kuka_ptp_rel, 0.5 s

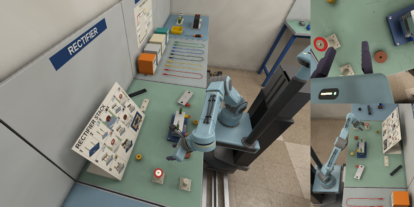R joints -40 39 44 70 -94 103 -114, 428 492 996, 56 -13 -81, -22 -97 1, 60. Torso joints 359. Base. Camera 412 861 1684, 19 -66 -73, -97 -24 -3

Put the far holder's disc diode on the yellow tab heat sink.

PTP_REL {A1 1.39, A2 3.12, A3 3.55, A4 1.30, A5 -7.74, A6 -24.62, A7 -5.01}
